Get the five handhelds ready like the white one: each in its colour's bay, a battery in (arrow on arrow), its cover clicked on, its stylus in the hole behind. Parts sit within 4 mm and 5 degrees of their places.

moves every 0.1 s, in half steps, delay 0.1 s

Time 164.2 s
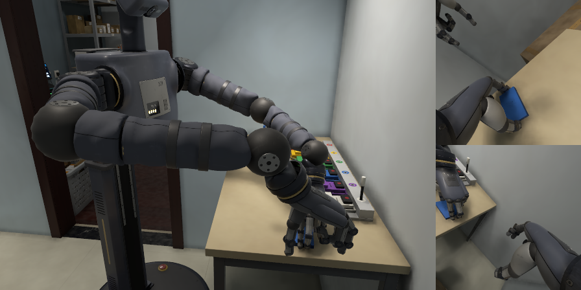C520 R543590363500600500599500513079t515500625i524593626m506594626r490540566l479539560e441535363 L557627423500600500525500597073t516495625i523406628m506408625r490460564l479461557e540565519

Li499517501r500500497
L500502500r500500497l500500498
L500494500r500500497l500500498
L500480500
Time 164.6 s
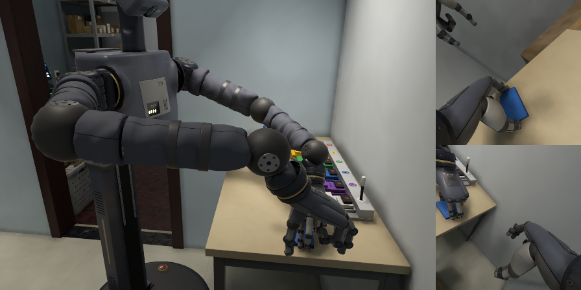C520 R543590363500600500599500513079t515500625i524593626m506594626r490540566l479539560e441535363 L557627423500600500525500597072t516495625i523407628m506409625r490460560l479460555e540565519

L500454502r500499497l500499498e514470509
L501434504e518460514
L504436516500492500500e519464528
L510452535500480500500r499499499l500499499
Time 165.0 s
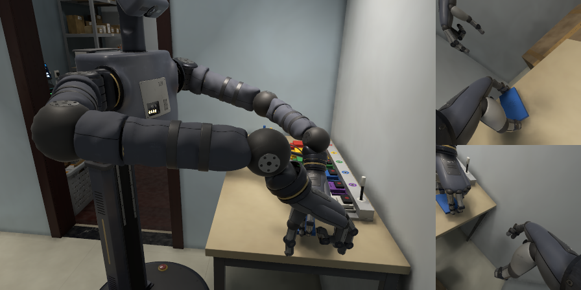C520 R543590363500600500599500513079t515500625i524593626m506594626r490540566l479539560e441535363 L557616424501600500524500597072t516495625i523407628m506409625r490459557l479459552e542560521

L521476563500466500500
L529492588499452502500
L536500609499440502500i500516501m499526495r500498499
L539502620500434500500
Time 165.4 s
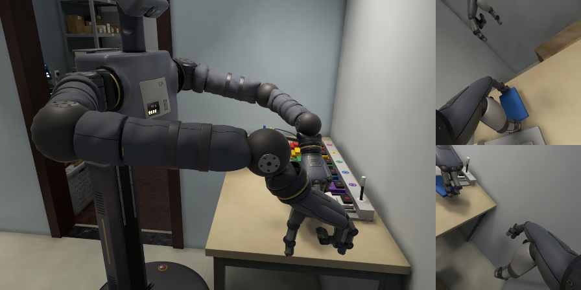C520 R543590363500600500599500513079t515500625i524593626m506594626r490540566l479539560e441535363 L563611443500600500488500599072t516495625i523407628m506409625r490458556l478459551e546554545

L540502624500432500500e488484614
L539502622500430502500e480486606
L539502622500430502500e473492595
L542502624500430502500e469496586
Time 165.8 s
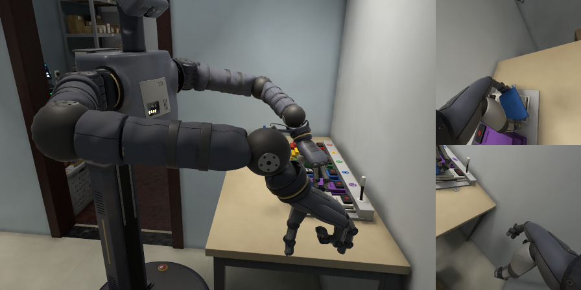C520 R543590363500600500599500513079t515500625i524593626m506594626r490540566l479539560e441535363 L571611467500600500445501584072t516495625i524407628m506409625r490457556l478458551e543552563

L542504624500430502500e469494575
L541502622500430500500
L538502616502434500500
L535502605502440500500
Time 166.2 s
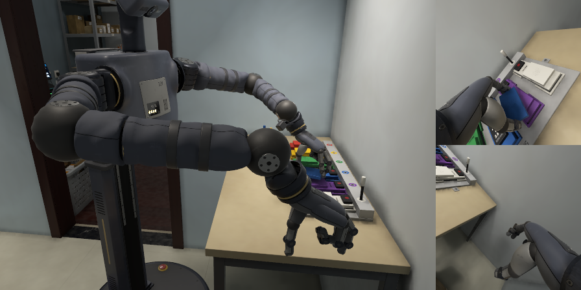C520 R543590363500600500599500513079t515500625i524593626m506594626r490540566l479539560e441535363 L580611494500600499411501545072t516495625i524407628m506409625r490457556l478458551e536551581

L527504580500454502500
L519504555500468502500
L511510530502484500500
L505516511502494500500
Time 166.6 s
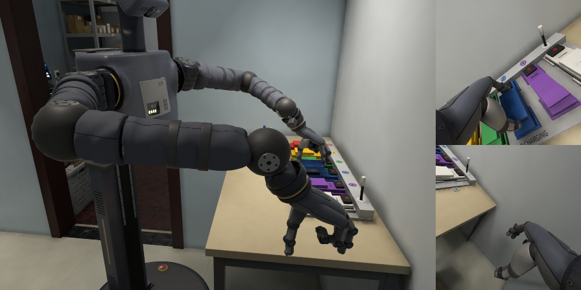C520 R543590363500600500599500513079t515500625i524593626m506594626r490540566l479539560e441535363 L585611510500600500401500515072t516495625i524407628m506409625r490457556l478458551e531550588

L500516502
L500512498
hold
hold
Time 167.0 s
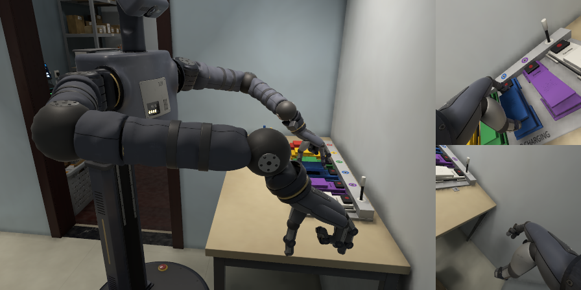C520 R543590363500600500599500513079t515500625i524593626m506594626r490540566l479539560e441535363 L586614511500600500401500514072t516495625i524407628m506409625r490457556l478458551e531551588

L498502500
hold
Lt502452488
hold
L499502502498500500500
L497502505494502499500
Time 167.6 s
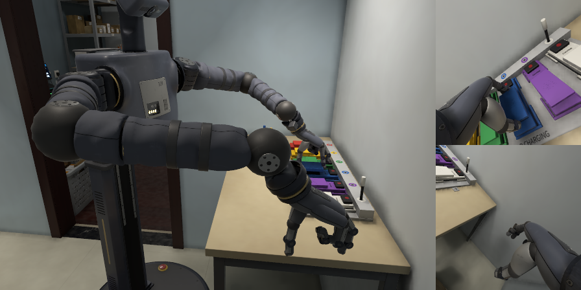C520 R543590363500600500599500513079t515500625i524593626m506594626r490540566l479539560e441535363 L585614511500600500401500514072t515495625i524407628m506409625r490457556l478458551e531551588

L497502505494502499500
L497506505494502501500
L499510502496500501500
L500514502
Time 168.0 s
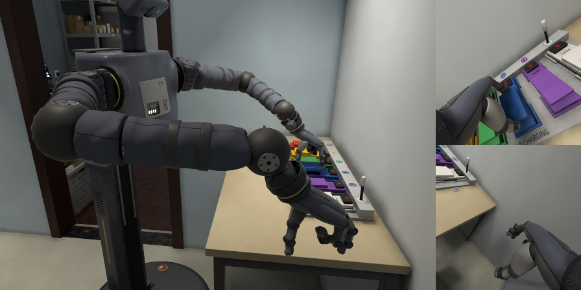C520 R543590363500600500599500513079t515500625i524593626m506594626r490540566l479539560e441535363 L585615511500600496401500515072t515495625i524407628m506409625r490457556l478458551e530550591

L500514500
L500514500
L500512500
L500510500i499515501m500526495
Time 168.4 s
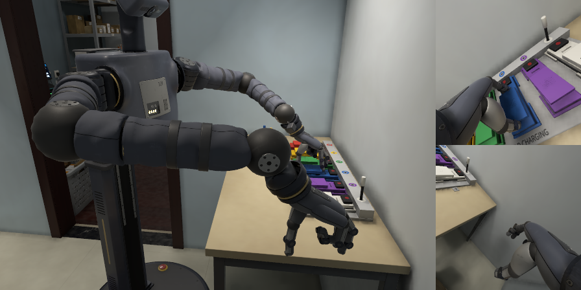C520 R543590363500600500599500513079t515500625i524593626m506594626r490540566l479539560e441535363 L585617512500600496401500515072t515495625i524407628m506409625r490457556l478458551e529551591

L500514500e503496497
L498520500
L498528500
L499540502
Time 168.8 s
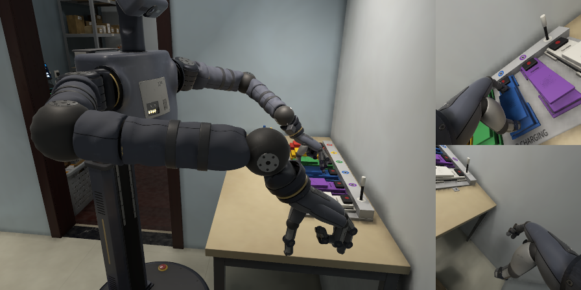C520 R543590363500600500599500513079t515500625i524593626m506594626r490540566l479539560e441535363 L585619511501600495401501515072t514495624i523407628m506409625r490457556l478458551e530551590

L499546502t505451489i499515501
L499552502t505451489i499518501m500524496
L499556502
hold
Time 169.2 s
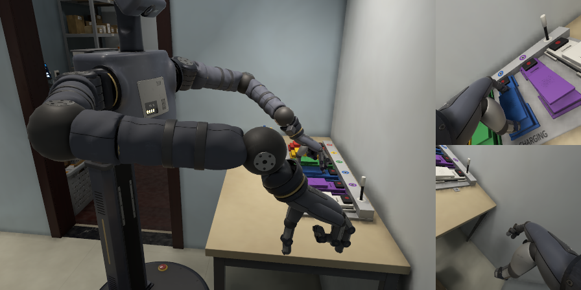C520 R542590364501600500599499513079t515500625i524593626m506594626r490540566l479539560e441535363 L585619511501600494401502515072t513496624i523408628m506410625r490457556l478458551e530552590

L497556505
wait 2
L497540505t502474498i500508501m500512499
L497526505t501500500i500499500m500501500
L497512503t500502500i500499500m500499500
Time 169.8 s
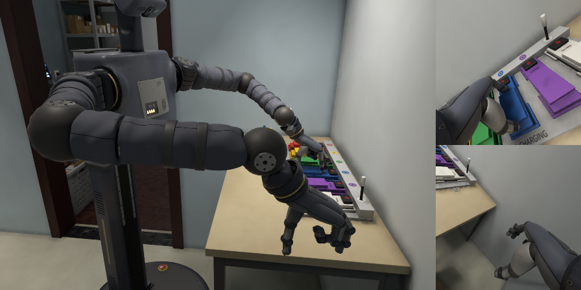C520 R542590363500600500599500513079t515500625i524593626m506594626r490540566l479539560e441535363 L585619511501600495401501515073t514497624i523408628m506409624r490457556l478458551e530552590

L497498503t500503500i500499500m500498501
L497488503t500503500m500497501
L498480500t500508499i500496499m500493500r500501502l500501502
L498470500t501511499i500492498m500491500r500504504l500501504
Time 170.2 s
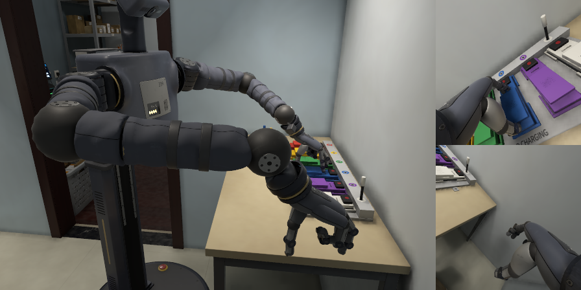C520 R543590363500600500599500513079t515500625i524593626m506594626r490540566l479539560e441535363 L585617511500600495401500515080t514501624i523406628m506406625r490457556l478459551e530551590

L500468500t501507500i500491497m500494500r500501505l500501503
L502480500t501502501i500492498r500501503l501502503
L500494500t501498501r500499504l501502503
L500500500l501501503
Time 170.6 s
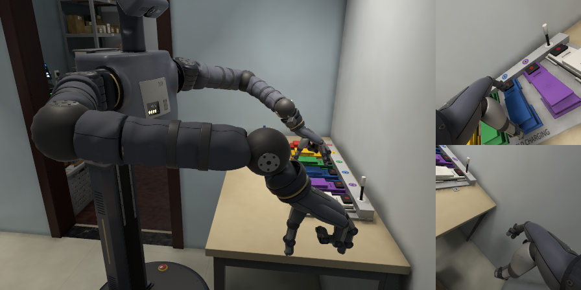C520 R543590363500600500599500513079t515500625i524593626m506594626r490540566l479539560e441535363 L585612511500600495401500515096t515509624i523396625m506398625r490459562l478461556e529549591

Li500498499r500500503
Li501500500r500500502l500500502
Li500502501
L500502500t500496500i500507501m500505500r500501502
L500494500t500488500i500514501m500512500
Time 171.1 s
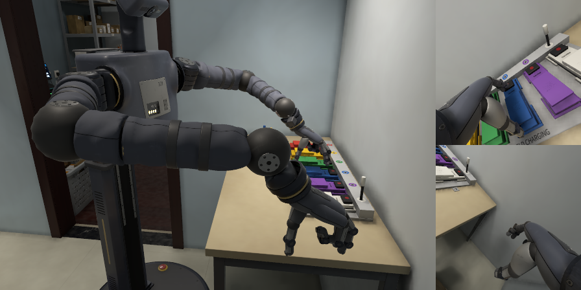C520 R543590363500600500599500513079t515500625i524593626m506594626r490540566l479539560e441535363 L585612511500600495401501515096t515508624i524395625m506398625r490459565l478462559e529549591

L498480500t500489500m500512500
L499458502t500490499i500510499m500512500
L497440505t500488500i500510500m500512500
L494444516500494500500t500487500i500511500m500512500
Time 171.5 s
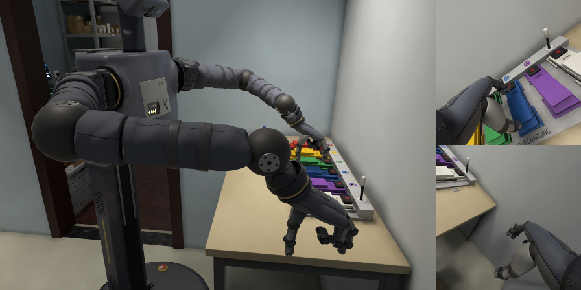C520 R543590363500600500599500513079t515500625i524593626m506594626r490540566l479539560e441535363 L585605512500600495401501515065t515494624i524413625m506414625r490460566l478462559e529546593

L485460532500488500500t500488500i500512500m500512500
L475480559502478500500t500490500i500512500m500510500
L463494585502468501500t500492500i500505500m500505500
L455502603502462501500t500498500i500505500m500503500
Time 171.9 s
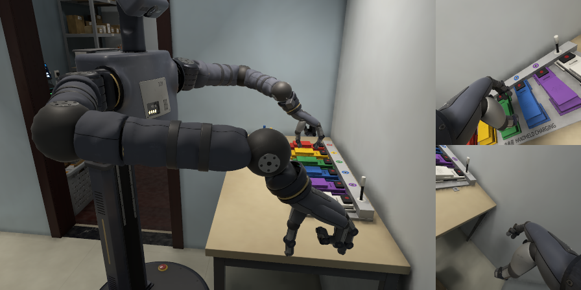C520 R543590363500600500599500513079t515500625i524593626m506594626r490540566l479539560e441535363 L582597519501600496400501505039t515480624i524426626m506428625r490460566l478462559e525543598

L451504614502458501500i500501500m500501500
L448502619502456501500t500495499i500505499m500504499r500500499l501499500
L448502617502456501500t500498500i500501500m500501500r500499500
L451502614502458501500t500494499i500504499m500502499r500500499
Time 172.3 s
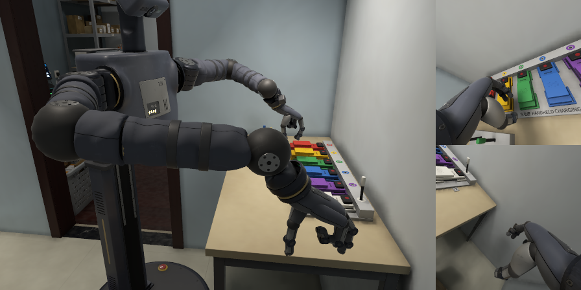C520 R543590364500600500599500513079t515500625i524593626m506594626r490540566l479539560e441535363 L571597543501600497403500474031t515477624i524430625m506431625r490460566l479461559e510537610

L454502608503460503500t500501500i500499500m500499500r500500501e424468537
L460504590503466503500r500501500
L471504567502474501500m500498501
L483502541502484501500
